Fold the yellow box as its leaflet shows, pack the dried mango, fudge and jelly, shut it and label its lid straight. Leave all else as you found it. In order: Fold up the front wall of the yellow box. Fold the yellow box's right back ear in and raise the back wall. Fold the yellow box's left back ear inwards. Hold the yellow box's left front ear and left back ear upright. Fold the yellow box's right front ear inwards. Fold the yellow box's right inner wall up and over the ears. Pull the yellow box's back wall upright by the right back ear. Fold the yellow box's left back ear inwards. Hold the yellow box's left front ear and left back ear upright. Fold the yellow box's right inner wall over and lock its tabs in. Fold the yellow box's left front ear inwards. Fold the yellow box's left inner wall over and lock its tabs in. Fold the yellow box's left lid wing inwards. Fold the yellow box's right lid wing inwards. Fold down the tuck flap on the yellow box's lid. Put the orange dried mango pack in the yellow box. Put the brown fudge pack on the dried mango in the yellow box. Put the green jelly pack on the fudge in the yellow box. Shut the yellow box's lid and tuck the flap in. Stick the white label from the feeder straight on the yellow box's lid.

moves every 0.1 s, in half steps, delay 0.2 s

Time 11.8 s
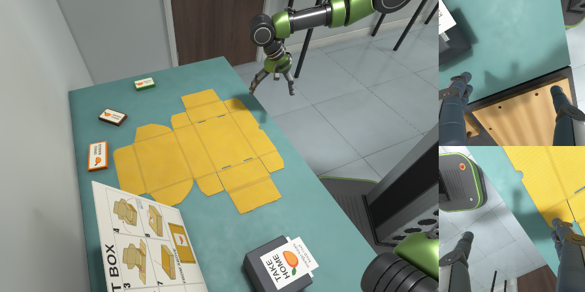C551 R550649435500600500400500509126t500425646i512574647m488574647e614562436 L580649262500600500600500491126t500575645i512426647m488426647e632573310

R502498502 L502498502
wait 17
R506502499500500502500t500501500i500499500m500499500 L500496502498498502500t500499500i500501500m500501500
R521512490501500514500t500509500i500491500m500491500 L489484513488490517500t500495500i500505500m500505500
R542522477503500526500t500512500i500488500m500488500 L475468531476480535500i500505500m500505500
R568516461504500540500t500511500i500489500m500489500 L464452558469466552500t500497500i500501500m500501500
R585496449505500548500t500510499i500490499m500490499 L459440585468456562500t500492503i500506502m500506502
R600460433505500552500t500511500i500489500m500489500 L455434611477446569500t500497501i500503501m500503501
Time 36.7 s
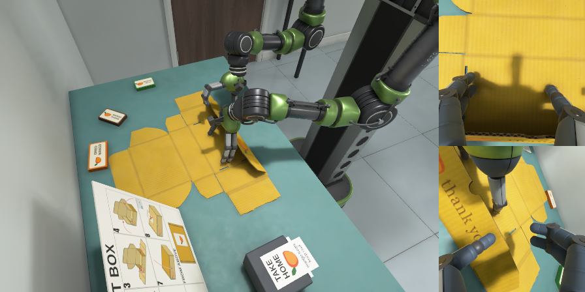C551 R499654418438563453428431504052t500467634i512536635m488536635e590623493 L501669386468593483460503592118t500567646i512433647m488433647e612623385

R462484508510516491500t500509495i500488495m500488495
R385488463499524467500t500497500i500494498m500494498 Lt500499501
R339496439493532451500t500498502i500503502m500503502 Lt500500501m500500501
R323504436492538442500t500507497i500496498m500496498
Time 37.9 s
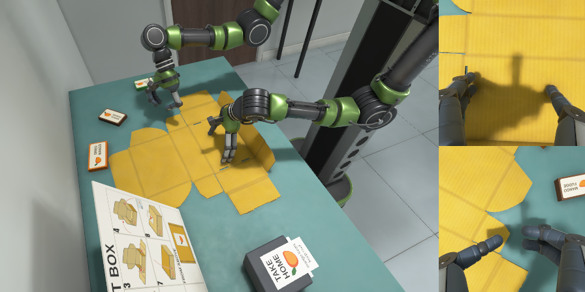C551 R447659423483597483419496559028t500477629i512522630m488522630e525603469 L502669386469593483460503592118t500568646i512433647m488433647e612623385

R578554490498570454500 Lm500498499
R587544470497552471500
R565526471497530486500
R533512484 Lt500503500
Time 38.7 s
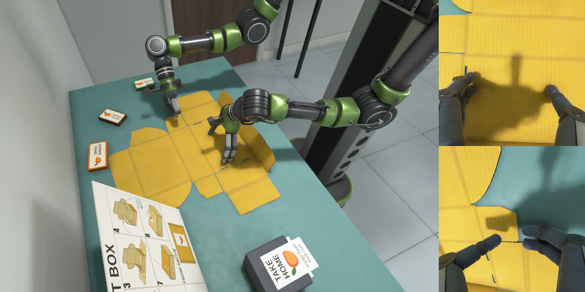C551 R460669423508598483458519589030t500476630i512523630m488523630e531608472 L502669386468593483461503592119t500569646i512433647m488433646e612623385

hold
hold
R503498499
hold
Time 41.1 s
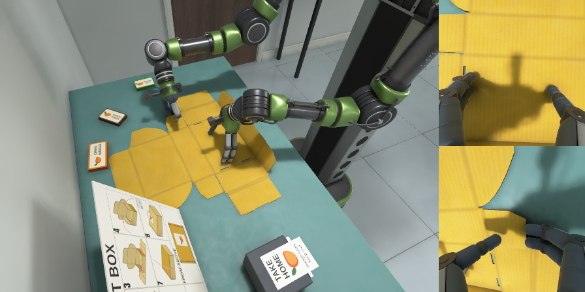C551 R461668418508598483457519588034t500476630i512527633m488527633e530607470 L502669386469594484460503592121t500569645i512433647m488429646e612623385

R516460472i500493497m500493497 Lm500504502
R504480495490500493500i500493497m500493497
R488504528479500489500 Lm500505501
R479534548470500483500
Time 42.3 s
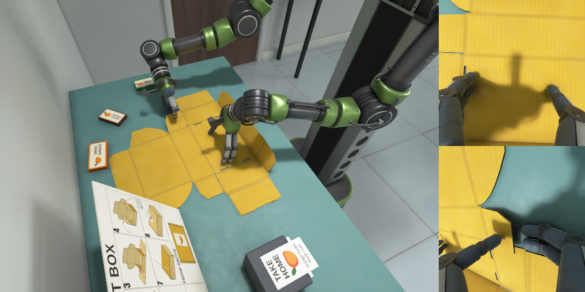C551 R459671422518591463460541582029t500476630i512522630m488522630e523602474 L502669386469594484460503592122t500570645i512433647m488430646e612623385

Lm500508503
R507502490
R518502469 Lt500498501m500509503
R525498452498500499500m500501500
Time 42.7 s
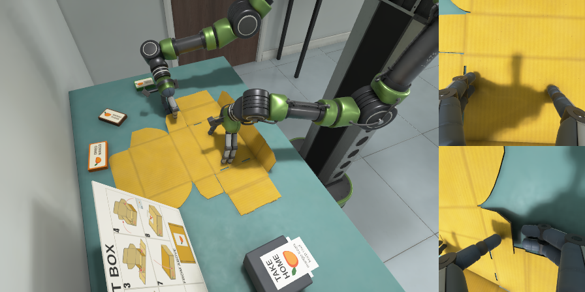C551 R460671421518591464460540582030t500476630i512523631m488523630e523603474 L502669386469593483460503592122t500570645i512433647m488430646e612623385

R524490454493500497500i500501500 Lt500497502m500510503
R518474464485500494500
R517452466481500489500 Lm500511503
R521438457477500488500
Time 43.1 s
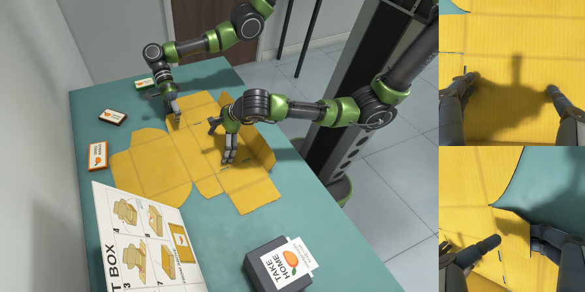C551 R463670415519590461460543581031t500476630i512523631m488523631e525604472 L502669386469594483460503592122t500570645i512433647m488430646e612623385

R527440442481500489500i500499500m500499500
R535456430 Lt500496501m500512503
R539480421500500500500
R541504420514500508500
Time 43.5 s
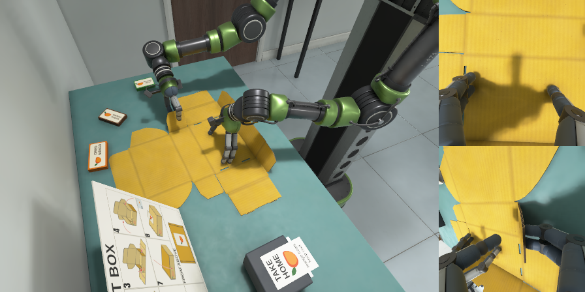C551 R467660407524584452463554576031t500476630i512524631m488524631e528606471 L502669386469594483460503592122t500570645i512433647m488430646e612623385

R538530423527500514500i500498499m500498500 Lm500513504
R533550434536500518500m500499500
R527562448541500520500 Lt500495502m500514504
R518560464540500519500
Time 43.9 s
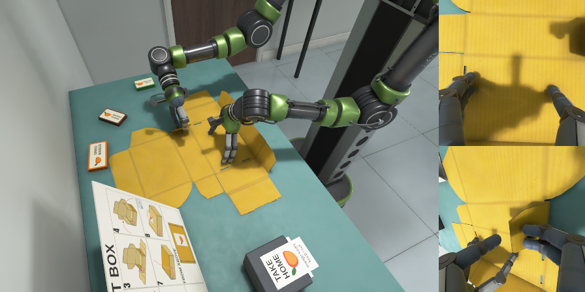C551 R473663394519590462460543581030t500476630i512523630m488523631e533607465 L502669386469593483460503592122t500570645i512433647m488430646e612623385

R511540481i500501500
R504520491512500507500 Lt500494502m500515504
Ri500501501
R499498502498500499500
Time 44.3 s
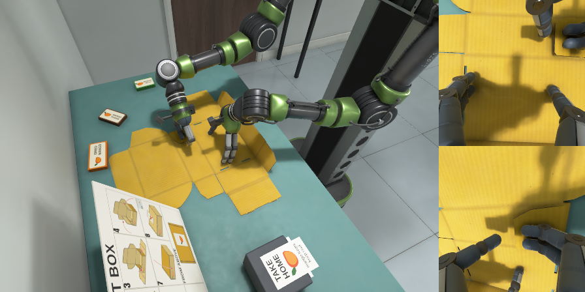C551 R475670390511597478457524587030t500476630i512522630m488522630e535607460 L502669386469593483460503592122t500570645i512433647m488430646e612623385

R495470511491500496500m500501501 Lt500493502
R487446529487500494500i500501502m500501501 Lm500516504
R475434552493500497500
R470448563509500504500t500505500i500495500m500495500 Lm500517504
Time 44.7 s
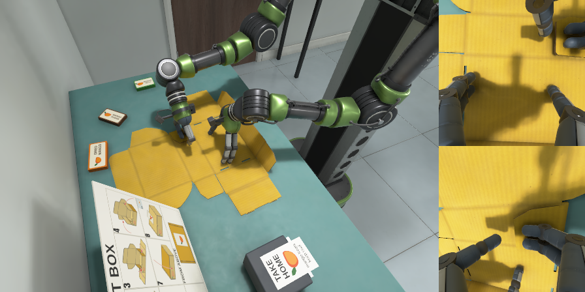C551 R474665393512596475458528586030t500476630i512523631m488523631e535608462 L502669386469594483460503592122t500570645i512433647m488430646e612623385

R473474558533500519500 Lt500492502
R478496545555500530500t500505500i500494499m500495500
R484510532568500540500t500505500i500494500m500495500 Lm500518504
R487516525565500537500t500505500i500495500m500495500
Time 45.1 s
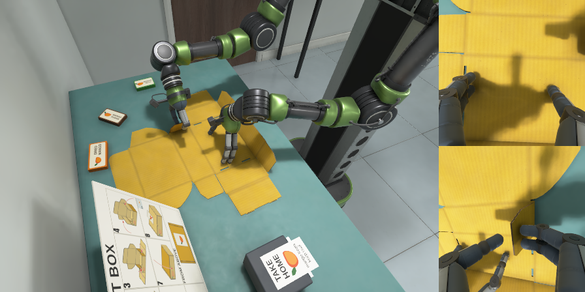C551 R470661401505599488456513589021t500480629i512519631m488519631e536609463 L502669386469594483460503592122t500570645i512433647m488430646e612623385

R490518518545500526500t500505500i500495500m500495500 Lm500519504
R493518510t500505500i500495500m500495500 Lt500491503
Rt500505500i500495500m500495500
R499508502t500505500i500495500m500495500
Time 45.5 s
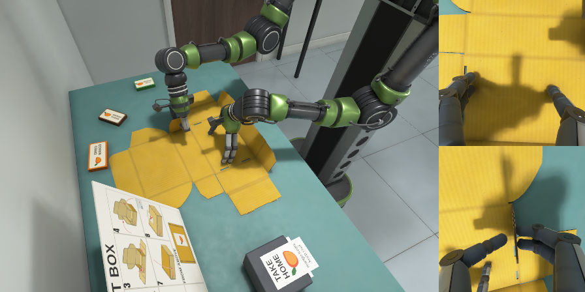C551 R467664406488598517457480588009t500487629i512512631m488513631e538609459 L502669386469594483460503592122t500571645i512433647m488431646e612623385

Rt500505500i500495500m500495500 Lt500490503m500520505
Rt500505500i500495500m500495500
Rt500502500i500499500m500495500
Rt500505496i500496497m500497497 Lt500490503
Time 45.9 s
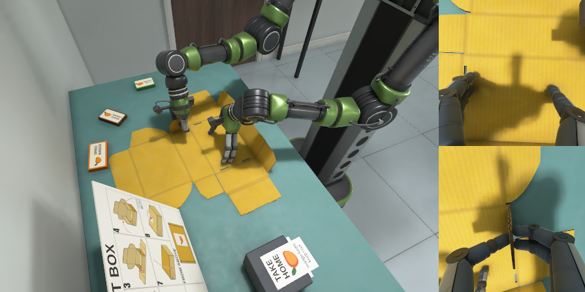C551 R467665406488598517457479588000t500491630i512508631m488508631e538609459 L502669386469594483460503592122t500570645i512433647m488430646e612623385

Rt500511491i500491494m500492494 Lm500521504
Rt500516486i500487491m500488491 Lt500489503
Lm500522504
Rt500515489
Rm500488493
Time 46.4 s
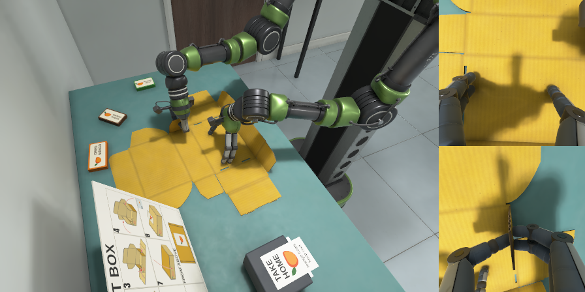C551 R467665406488598517457479588000t500493628i512507630m488507630e538609459 L502669386469594483460503592122t500570645i512433647m488430646e612623385

Lm500523505
hold
Lt500488504
R508494501498502506500 Lm500524505
R517488505492506514500
R531486513486510522500
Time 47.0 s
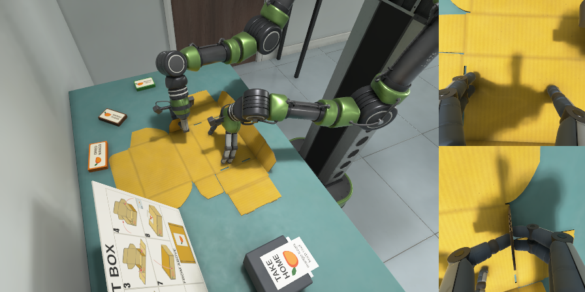C551 R467665406488598517457479588000t500493628i512507630m488507630e539609459 L502669386469594483460503592122t500570645i512433647m488430646e612623385

R542484518481512529500 Lt500488503m500525505
R553490523476514531500
R561498526472514534500i500487493m500487491 Lm500526505
R562508527469512532500 L505524498
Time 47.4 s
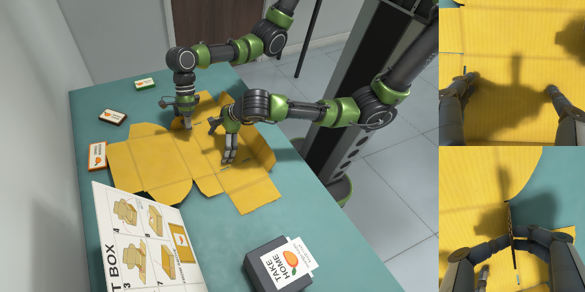C551 R471663408474596509465482592000t500493628i512507629m488508631e551617467 L502669386469594484461503592121t500569646i512433647m488430646e612623385

R561520526469510532500 L505522498t500490502i500502500m500520504
R553528523471508527500 L513504501t500487500i500510499m500517501
R544532519474506524500 L520482504i500511500m500515501
R533530514479502517500t500514490m500486489 L533462488503500503500t500487500i500511499
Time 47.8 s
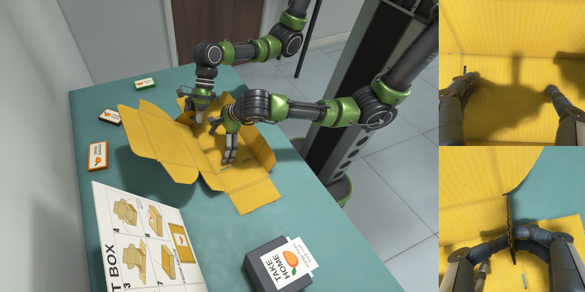C551 R478663411458591497473491596000t500493628i512508629m488508631e570623479 L502669386469594484461503592121t500569645i512434647m488430646e612623385

R526528511484500513500 L544446463507504509500t500488500i500512500m500512500
R514532508t500513492m500485489 L562442418513508521500t500489500i500511500m500511500
R507540503495500502500 L574448379518512529500t500490501i500507501m500508501
R502542501 L578454351524518536500t500499500i500502500m500501500
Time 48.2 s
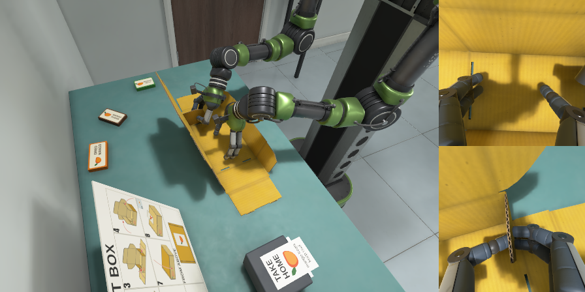C551 R482666413448585488475499597000t500494627i512508629m488508631e579624485 L507663383467593486462500592088t500553645i512449646m488447647e619624385

R496542498 L574460338526522542500t500496500i500504500m500503500
R492532499t500513491m500486491 L556468335532530547500t500485498i500512499m500511499
L534478336539538552500t500499500i500501500m500500499
R495526502 L488494377542546549500m500499500
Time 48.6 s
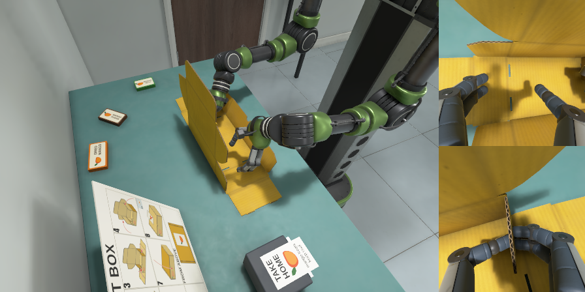C551 R483669413447584486475500597000t500494626i512508629m488509631e579624486 L521655357445583506476478595071t500544646i512456647m488455647e625624385

L441514431543552541500m500496500
L420524483536546528500
L428520510523532517500
L455512518512518507500
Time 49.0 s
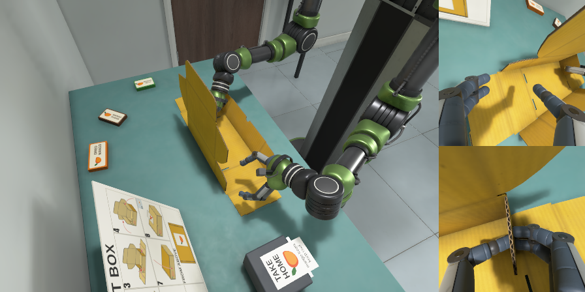C551 R483669413447584487475500597000t500495625i512508629m488509631e579624486 L517655343433565536506456590074t500546646i512455647m488455647e609620368

L477506514
hold
hold
hold
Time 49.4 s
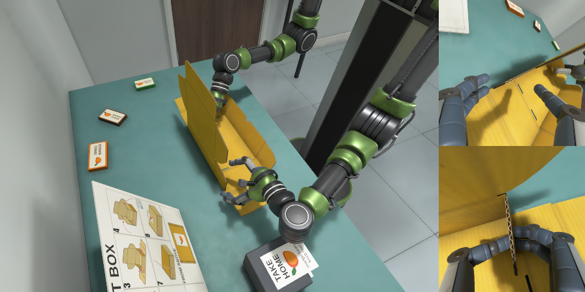C551 R482669413447584487475500597000t500495625i512508629m488509630e579624485 L510657345434558549518450584075t500546646i512455647m488454647e603618363

hold
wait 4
L482502497
L467502496
L456500520
